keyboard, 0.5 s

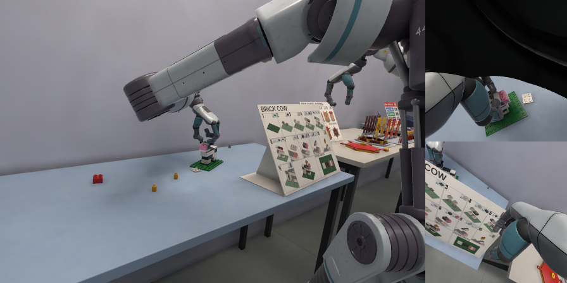R 582 56 1186, 15 98 -16, -64 22 74, 45, tips 21 26 153, 30 90 155, 5 91 154. L -6 281 1111, 0 100 0, -90 0 43, 8, tips 24 -37 133, 26 -77 136, 9 -54 93. Base. Camera 394, 2 24 97, 100 -9 0

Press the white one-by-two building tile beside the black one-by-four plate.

L> f11 x3 thumb 0 -3 -1 middle 0 -1 1
